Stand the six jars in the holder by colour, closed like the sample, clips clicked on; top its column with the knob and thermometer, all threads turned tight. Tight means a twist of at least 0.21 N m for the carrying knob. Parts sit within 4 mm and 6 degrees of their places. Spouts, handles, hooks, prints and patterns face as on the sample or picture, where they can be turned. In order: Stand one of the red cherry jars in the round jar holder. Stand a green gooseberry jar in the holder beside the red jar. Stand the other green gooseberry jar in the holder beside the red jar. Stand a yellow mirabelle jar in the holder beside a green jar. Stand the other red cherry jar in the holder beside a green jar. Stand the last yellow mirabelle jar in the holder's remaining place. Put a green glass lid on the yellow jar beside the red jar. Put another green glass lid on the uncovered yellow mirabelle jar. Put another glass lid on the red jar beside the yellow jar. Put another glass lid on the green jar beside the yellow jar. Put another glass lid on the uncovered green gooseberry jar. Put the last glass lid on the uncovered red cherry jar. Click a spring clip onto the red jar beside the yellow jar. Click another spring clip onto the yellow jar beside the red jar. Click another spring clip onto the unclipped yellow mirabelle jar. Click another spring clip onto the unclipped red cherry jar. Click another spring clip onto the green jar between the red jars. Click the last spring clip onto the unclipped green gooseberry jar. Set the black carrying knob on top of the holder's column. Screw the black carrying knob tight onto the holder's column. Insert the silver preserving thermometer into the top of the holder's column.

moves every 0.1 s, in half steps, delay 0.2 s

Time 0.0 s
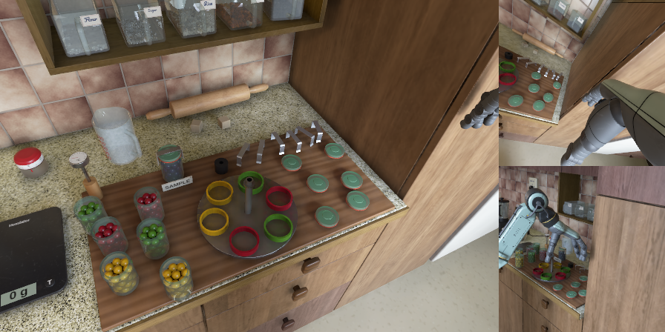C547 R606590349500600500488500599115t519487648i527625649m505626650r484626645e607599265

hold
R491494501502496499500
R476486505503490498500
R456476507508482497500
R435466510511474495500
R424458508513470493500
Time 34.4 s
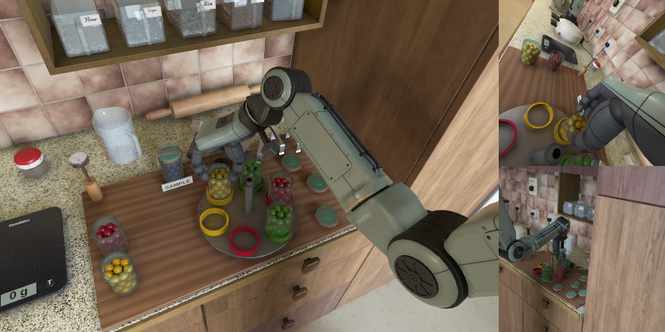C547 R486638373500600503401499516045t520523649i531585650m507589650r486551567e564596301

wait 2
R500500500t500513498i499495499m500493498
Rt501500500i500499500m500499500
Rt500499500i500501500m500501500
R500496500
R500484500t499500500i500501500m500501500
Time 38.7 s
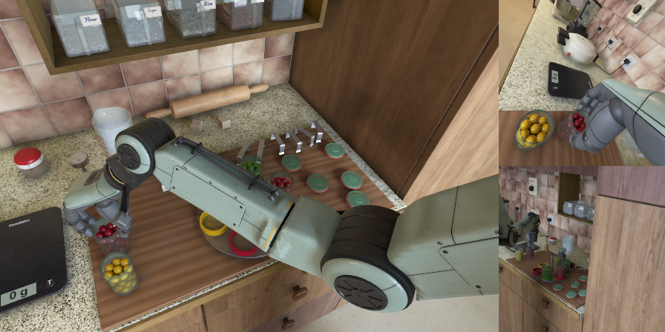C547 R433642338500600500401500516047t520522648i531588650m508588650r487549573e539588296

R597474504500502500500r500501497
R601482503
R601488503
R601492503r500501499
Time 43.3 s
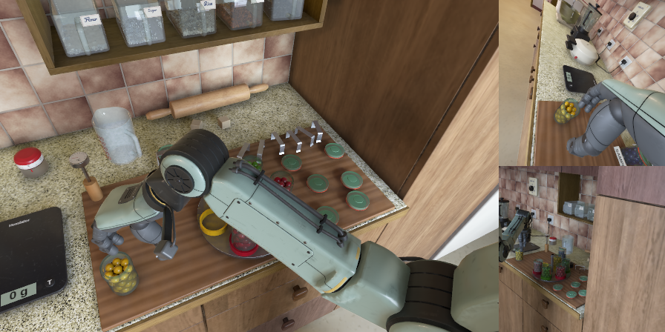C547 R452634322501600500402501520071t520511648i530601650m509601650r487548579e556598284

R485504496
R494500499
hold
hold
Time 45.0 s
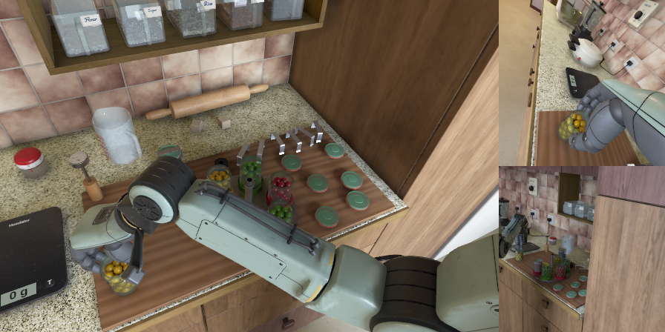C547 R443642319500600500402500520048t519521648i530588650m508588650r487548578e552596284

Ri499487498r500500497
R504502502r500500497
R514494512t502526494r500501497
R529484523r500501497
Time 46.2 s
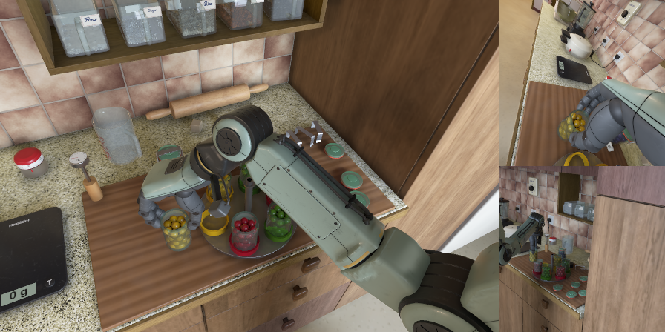C547 R470634341499600500402499518047t520523649i531588650m508589650r487552568e564599286

R554500545
R532508527
R514508512
hold
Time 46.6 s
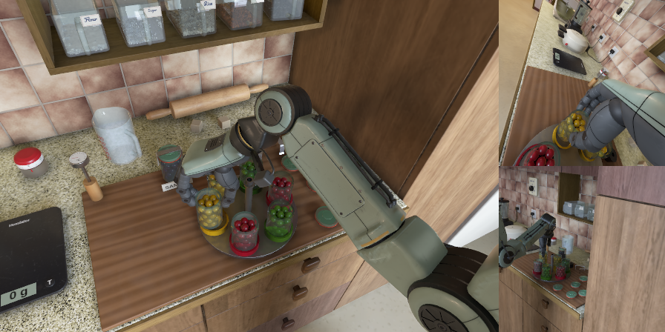C547 R484634352499600500401499517047t520523649i531588650m508589650r487552568e568599289

R500498500
hold
hold
R502508499
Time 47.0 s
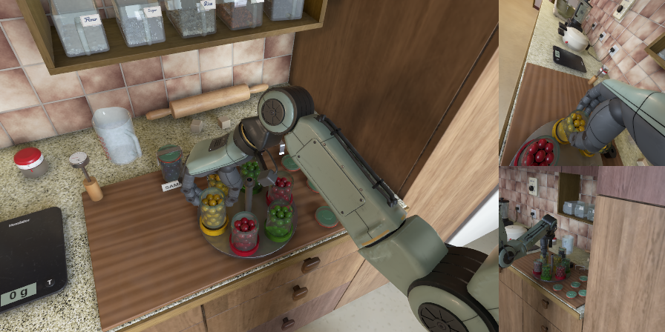C547 R485635353500600500402500517047t520523649i531588650m508589650r487552568e569599289

R500518497500500503500
R500520497
R500514500
R500508500
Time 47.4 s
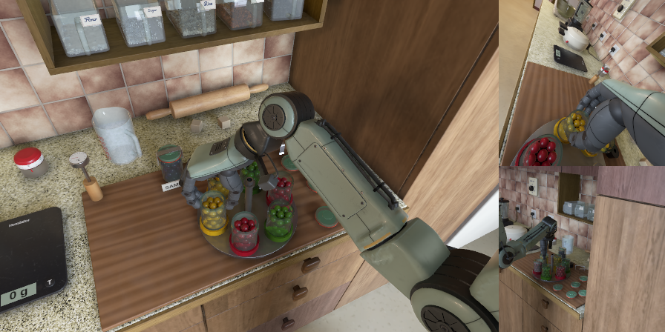C547 R485637353499600500401499517047t520523649i531588650m508589650r487552568e569600288

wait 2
Rt501519496i499490498m500490497
Rt500507499i500497499m500496499
R501498502t500499500i500501500m500501500
R501496502
R500484500i500501500m500501500
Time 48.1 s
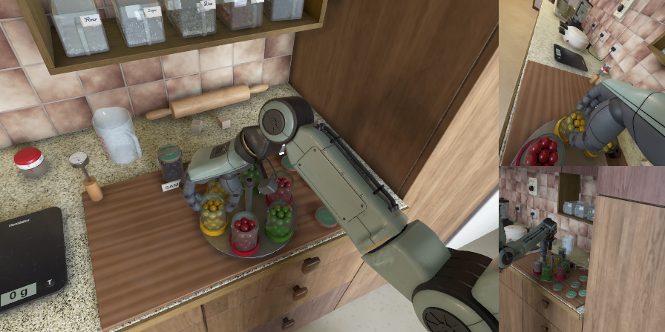C547 R485639353499600500402499517048t520522649i531588650m508589650r487552568e570600288

R504468499t501500500i500501500m500501500
R527458493t500498500i500503500m500503500
R557456486t500494500i500506500m500506500r500498503
R582472480t500492500i500509500m500508500r500497507
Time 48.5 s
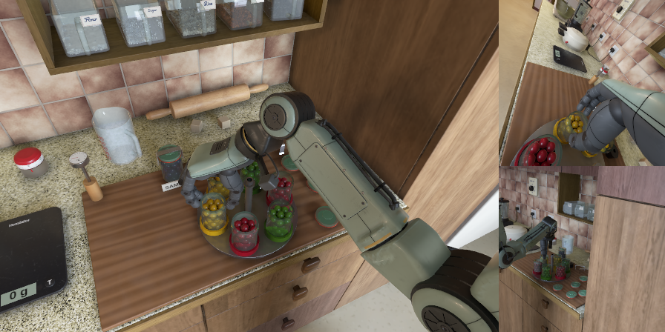C547 R485635353499600500402499517051t520521649i531590650m508591650r487552568e569600288

R600490477t500493500i500508500m500508500r500497508
R608502481m500505499r500499507
R609504490r500500505
R607506501r500500503
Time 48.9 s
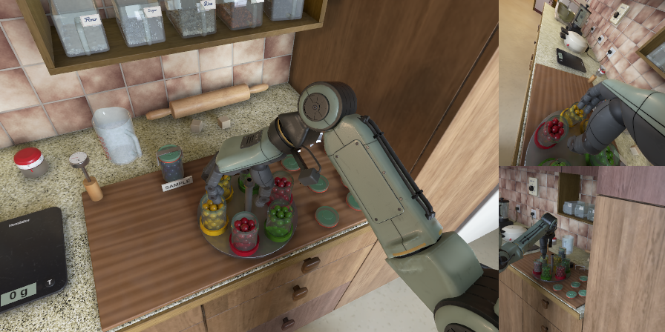C547 R501629349498600500402498517067t520513649i531599650m508599650r487549574e577602281

R608508513499498496500
R606508527
R602512535r500500501
R595528540
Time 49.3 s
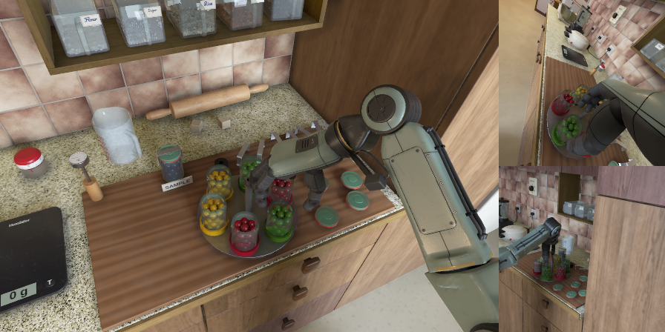C547 R525630349498600501401498517071t520511649i531601650m508602650r487549579e583602273

R587546538
R563566529
R539578516
R519566509
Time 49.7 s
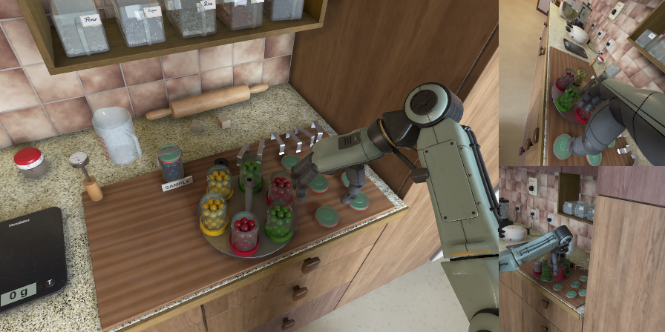C547 R545635357498600500401498516071t520511649i531601650m508602650r487549580e584602275

R507544503
R503522500
R502508499
hold
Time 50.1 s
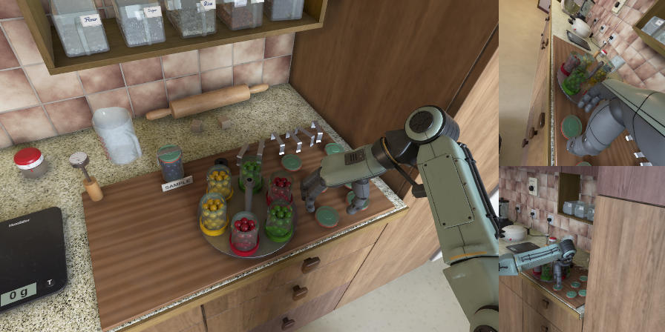C547 R551649360499600500401499516071t520511649i531601650m508602650r487549580e584602275

hold
R498516501t500502500i499499500m500498500
R498530501t500505500i499495500m500495500
R500530500t500508500i500492500m500492500
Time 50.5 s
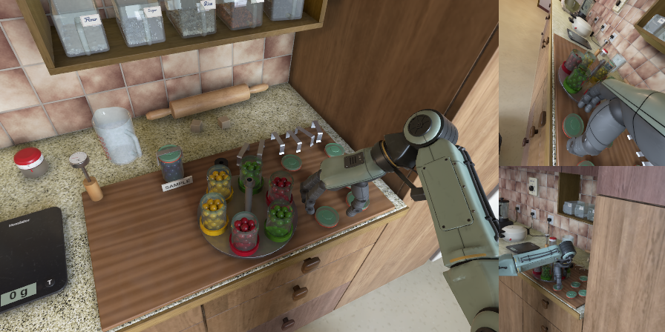C547 R551650360500600500401499516071t520511649i531601650m508602650r487549580e584602274

R500522500t500510500i500490500m500490500
R500512500t500511500i500489500m500489500
Rt500510500i500489500m500489500
Rt500499500i500499500m500501500
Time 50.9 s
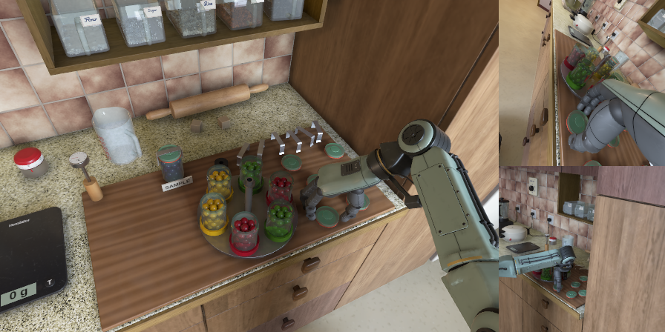C547 R551656360500600500401500516052t520521649i531591650m508591650r487549580e584602274

Rt500505499i499498499m500500499r500500498
Rt501511498i499496499m499498499r500500496
Rt501513498i499495499m499496499
Rt501514498i499492499m500493499r500500496
R500498500i499491499r500500497
